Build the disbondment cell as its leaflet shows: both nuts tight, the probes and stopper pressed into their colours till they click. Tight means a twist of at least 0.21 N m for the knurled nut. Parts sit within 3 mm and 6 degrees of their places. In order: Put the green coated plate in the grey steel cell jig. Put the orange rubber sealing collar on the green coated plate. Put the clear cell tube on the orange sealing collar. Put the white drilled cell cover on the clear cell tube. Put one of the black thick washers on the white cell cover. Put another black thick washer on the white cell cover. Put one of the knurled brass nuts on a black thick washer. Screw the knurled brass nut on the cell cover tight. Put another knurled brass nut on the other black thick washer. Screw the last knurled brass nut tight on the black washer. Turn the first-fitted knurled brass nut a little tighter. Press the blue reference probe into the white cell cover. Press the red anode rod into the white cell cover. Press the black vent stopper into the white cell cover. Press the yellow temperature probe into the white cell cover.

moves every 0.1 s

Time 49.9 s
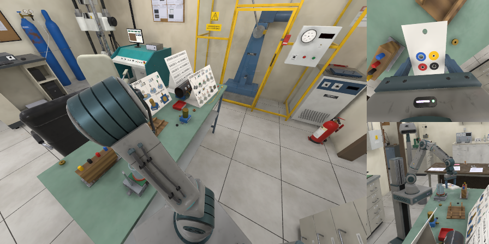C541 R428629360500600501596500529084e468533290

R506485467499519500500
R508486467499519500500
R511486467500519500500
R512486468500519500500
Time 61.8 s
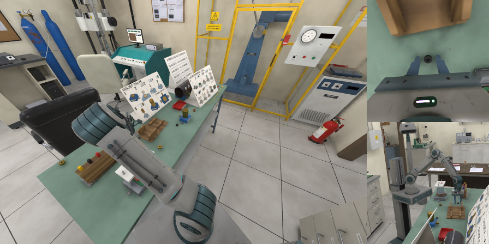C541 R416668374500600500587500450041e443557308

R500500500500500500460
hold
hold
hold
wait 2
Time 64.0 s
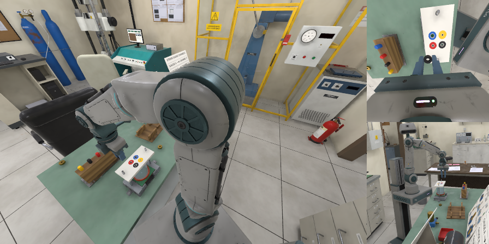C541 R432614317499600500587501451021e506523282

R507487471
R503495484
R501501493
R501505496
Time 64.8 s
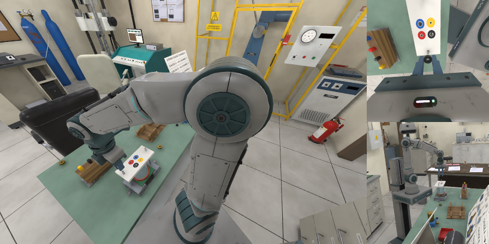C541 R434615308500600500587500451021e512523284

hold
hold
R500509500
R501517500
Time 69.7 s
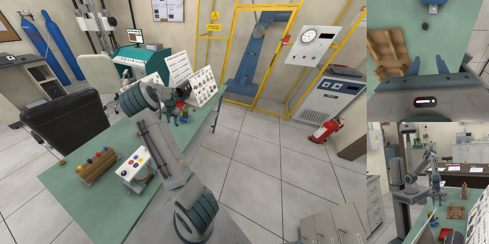C541 R477647408500600499592500461042e465554331

R516524539501499500500
R513524532501498500500
R507522520
R502517509
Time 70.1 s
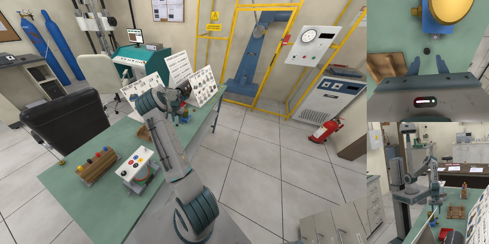C541 R484659423500600499593500462042e469565344

R500509503
hold
hold
hold
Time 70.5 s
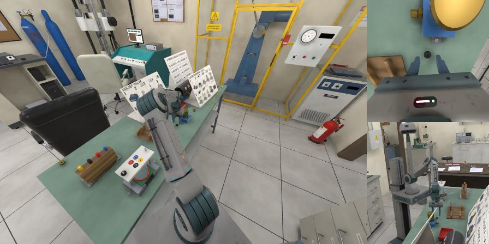C541 R484661425500600500593500462042e469566346

hold
hold
R500507500
R500513501e496509504
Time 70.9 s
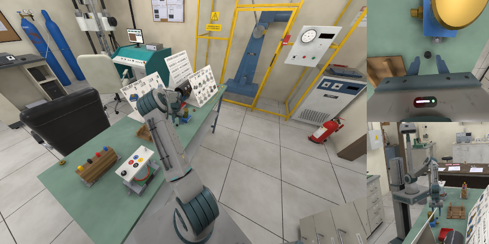C541 R484663425500600500593500462042e469567346

R500515501
R499512501
R500509500
R500506500
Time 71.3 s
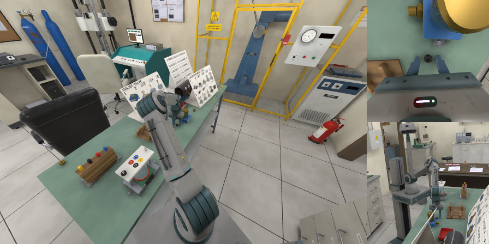C541 R484667425500600500593500462042e468570347

hold
hold
R500500500500500500460
R500500500500500500460
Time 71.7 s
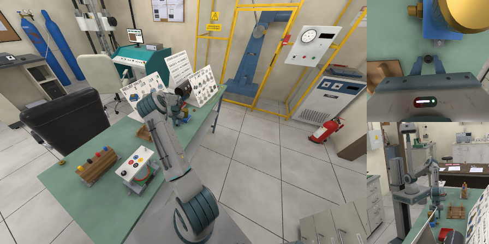C541 R484668425500600500593500462020e468570348

R500500500500500500470
hold
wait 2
R500490498500497500500
R498480494500494500500
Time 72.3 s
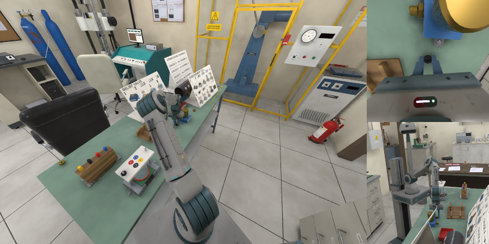C541 R484667424500600500593500464020e468569347

R494472484500489500500
R491470474499485500500
R488469468499482500500
R487471465499481499500
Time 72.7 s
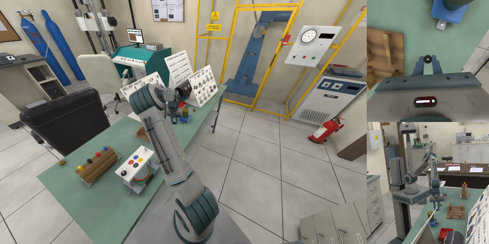C541 R480653413499600500599501487020e468557337

R485473463500480499500
R485474462500480500500
R486474461499481500500
R486475462499481500500e508474463
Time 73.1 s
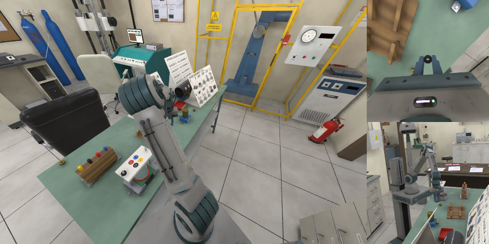C541 R474643399500600501599500513020e470543321

R485476461499481500500
R485477461499481500500
R485476461499481500500
R485476461499481500500
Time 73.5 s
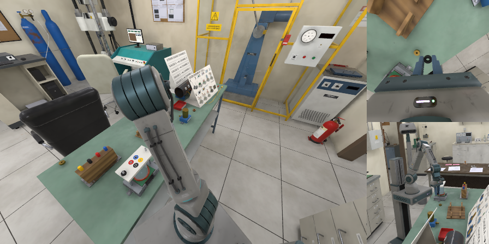C541 R467631380500600500590500544020e477533305

R485477461499480500500
R485477461499481500500
R485477461499481500500
R484477460500481500500
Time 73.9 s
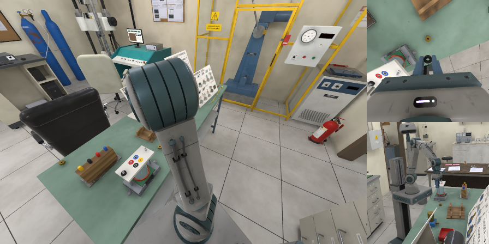C541 R461621363500600500574500568020e490526291

R484478460500480500500
R484479460499481500500
R484481460499481499500
R485485460499482499500
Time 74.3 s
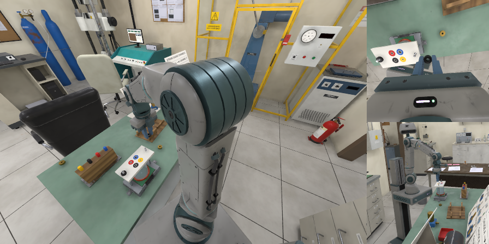C541 R455613348500600500554500584020e505523283

R488491469500486500500
R492497479499490500500
R495502488499494500500
R496505493500496500500
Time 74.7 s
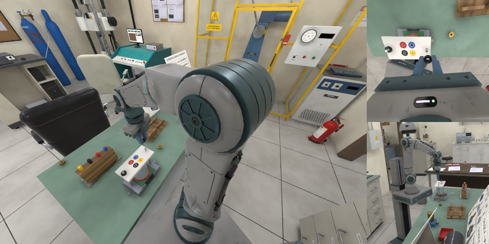C541 R451612337500600500539500592020e510523280

R499509497500498501500
R500511500500499501500
R500508501
R500503500
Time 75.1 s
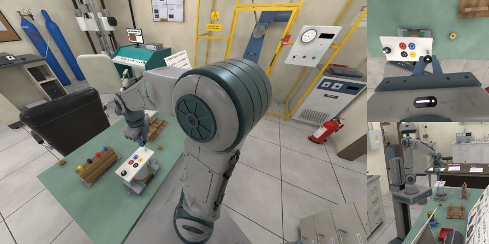C541 R451615337500600500538500593020e509523280

hold
hold
R500509500
R500517500
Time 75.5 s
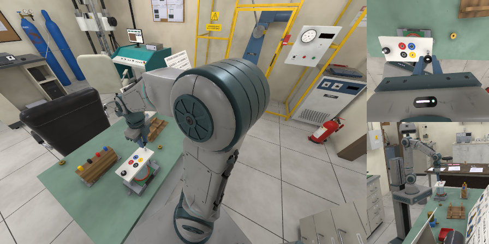C541 R451618337500600500538500593020e509523281

R500519501
R500515500
R500511500
R500508500
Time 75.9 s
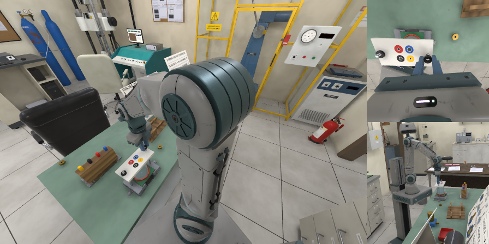C541 R451623337500600500538500593020e505523282

R500505500
hold
hold
hold
R500506500
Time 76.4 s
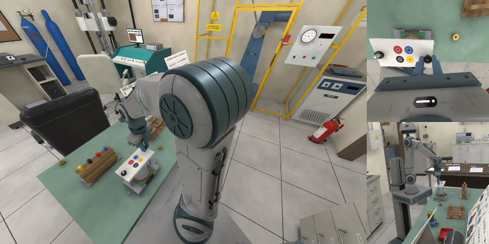C541 R451625337499600500538500593020e504523282

R500512500
R500511500
R500506500
hold
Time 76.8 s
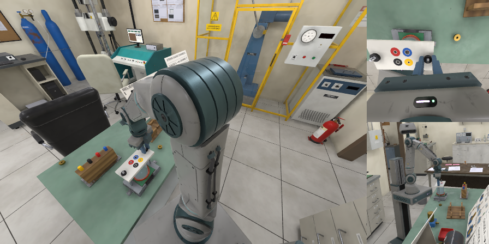C541 R451629337500600500538500593020e502523283

R500501500500499500512
hold
hold
hold
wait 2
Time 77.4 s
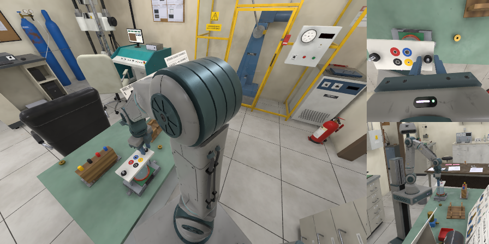C541 R451629337500600500537500593032e502523283

R501487500
R501476500
R501477501500498500500
R500486503500496499500
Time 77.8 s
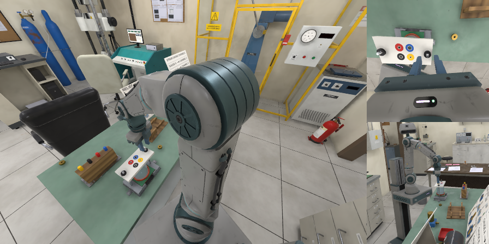C541 R451622337499600500536500593032e506523281

R500493505500496499500
R501496507500496500500
R503500514500494500500
R504504521500490500504
